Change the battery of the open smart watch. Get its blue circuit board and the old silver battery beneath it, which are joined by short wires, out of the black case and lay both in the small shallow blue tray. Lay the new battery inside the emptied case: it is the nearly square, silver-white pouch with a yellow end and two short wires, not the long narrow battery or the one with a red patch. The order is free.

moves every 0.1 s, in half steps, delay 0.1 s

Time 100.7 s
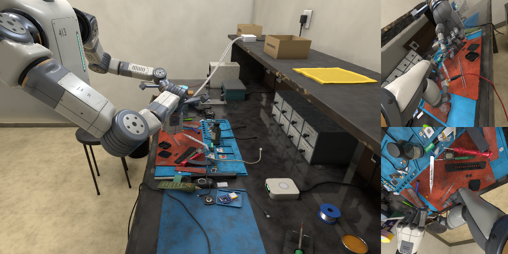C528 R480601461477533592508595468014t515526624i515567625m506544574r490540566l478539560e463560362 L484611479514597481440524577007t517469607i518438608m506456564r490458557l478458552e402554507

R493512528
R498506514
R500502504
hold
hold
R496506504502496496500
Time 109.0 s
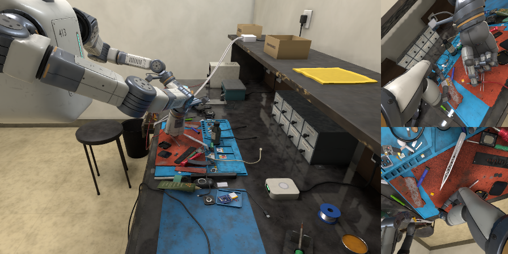C528 R477613474456540580514591462001t516537624i517560625m506545563r490543556l478542551e465549387 L491603488511599494412512545007t518469607i518439608m506456564r490458557l478458552e401544512

R500498500i500502500
R500496500
R504496492
R513494480
R517484470496498496500t500498500m500500501r500499501l500500501
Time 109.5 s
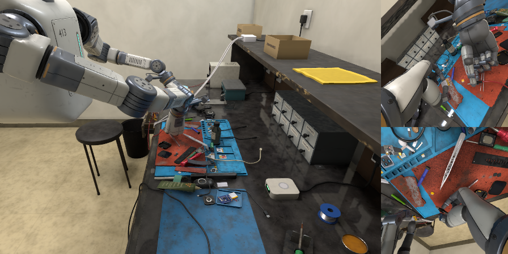C528 R478613473456540580515591462005t516533624i516562625m506545563r490543556l478542551e466549385 L491603488511599494412512545007t518469607i518439608m506456564r490458557l478458552e401544512

R519470467490496490500i499500500m500498504r500498504l501498503
R519456463484492484500t499498500i499501500m500499507r500499503l501497504
R521446459481490479500m500499505r500498506l500499504e531458471
R524448445481488479500t499499500r500499504l500500502e529460461
R522456425485484482500m500500502r500500504l500500502
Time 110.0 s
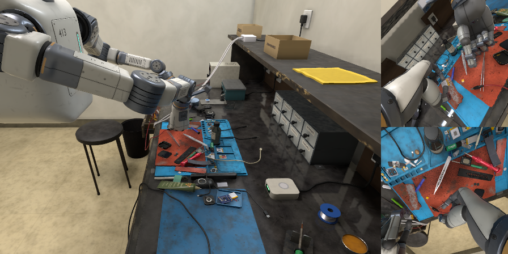C528 R483603462458556572529583453007t515531624i516563625m506543569r490541561l478540555e474540375 L491603488511599494412512545007t518469607i518439608m506456564r490458557l478458552e401544512

R520470413488482486500m500500502r500500502 L498500496500494500500
R519476404490480488500m500500502r500500502l501500502 L492500488500488502500
R517480402490478490500m500500502r500500502 L487502480500480504500
R517478400490478490500m500500502r500500502l501500502 L485504472500472504500
R519478402492480490500m500500502 L483504470502466504500
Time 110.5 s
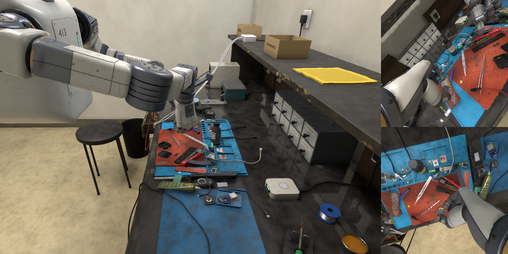C528 R489596436455568557548573451007t515531624i516563625m507543572r490541565l479540558e478532355 L489603485510599495407511535007t518469607i518439608m506456564r490458557l478458552e397547510

R519480402492478490500m500500502 L483502468500464504500
R517480402490478490500m500501502l500500501 L483502470500464504500
R517480402490480490500 L483504470500466504500
R517480402490480490500 L483504470502466504500
R517480402490480490500 L483502470502466504500
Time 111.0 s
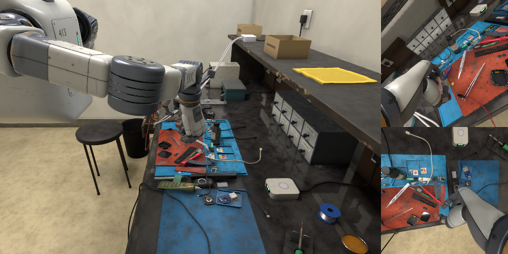C528 R494590409453577543564563457007t515531624i516563625m507544574r490541566l479539559e475524334 L484605477507600498400507503007t518469607i518439608m506456564r490458557l478458552e391561496

R519480402490480490500 L483502468500466504500
R519480402490480490500 L483502468500466504500
R517480402490480490500 L485502470502466504500
R517480402490478490500 L483502470502466504500
R517480402490478490500 L483504470500466504500
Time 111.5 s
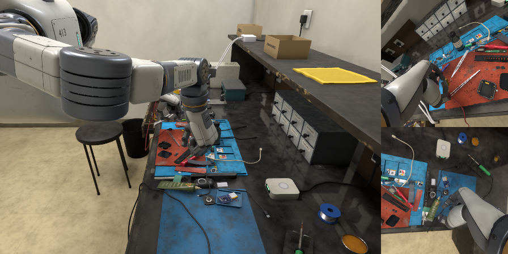C528 R498585381454585527577553465008t515531624i516563625m507544574r490541566l479539559e465518317 L479605468504600500405504470007t518469607i518439608m506456564r490458557l478458552e389572479

R517480406492480490500 L483502470500466504500
R514482414492482490500 L483504470500466504500e504518440
R512484424492484492500 L483504470500466504500e509514456
R510488442494488494500 L483512470500466504500e511510470
R509492456496492496500 L481524465500466502500e511508474
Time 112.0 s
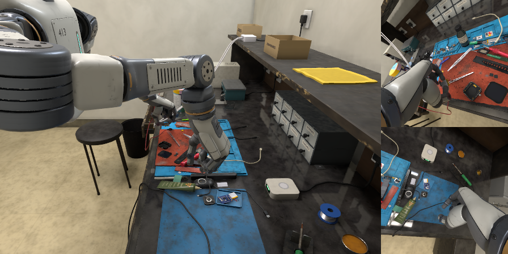C528 R503580358458590513587544476008t515531624i516563625m507544574r490541566l479539559e454515307 L474606460501600500419501441007t518469607i518439608m506456564r490458557l478458552e391577465

R505496474496494498500 L481530465502470502500e509506480
R500498490498498498500 L485530468500474502500e510506486
R500498498 L489526476500480500500e508504492
L490522482500486500500e506502496
L494514488500490500500e504502498
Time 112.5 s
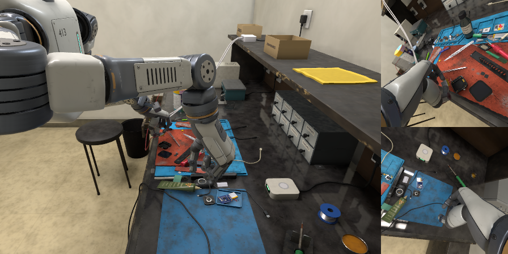C528 R503579353460591510588541478008t515531624i516563625m507544574r490541566l479539559e452515305 L470614452500600500436500423007t518469607i518439608m506456564r490458557l478458552e392578461

L498506496e502500498
hold
hold
hold
L502500498500502500500
L506502496500504500500e512502510
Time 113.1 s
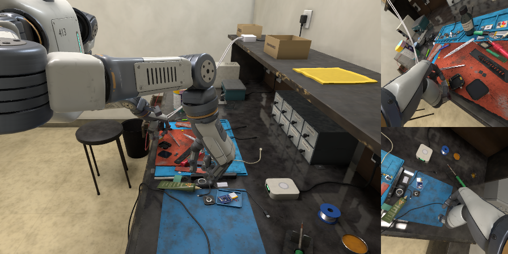C528 R503579353460591510588541478008t515531624i516563625m507544574r490541566l479539559e452515305 L469615451500600500438500421007t518469607i518439608m506456564r490458557l478458552e393578461

L510504494498506500500e518502516
L510504494e518502516
R500500500 L508502494500504500500e516502510
L508502494500506500500
L506506494
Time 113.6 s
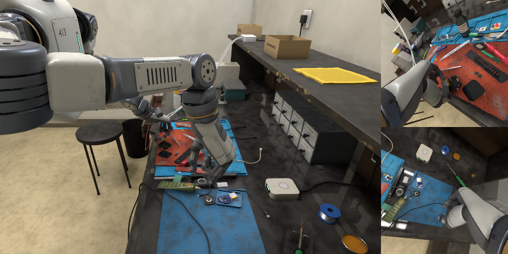C528 R503579353460591510588541478008t515531624i516563625m507544574r490541566l479539559e452515305 L472616449500600500434500425007t518469607i518439608m506456564r490458557l478458552e397579465

L506508494
L504508494
L502510498
L502512500
L500512500
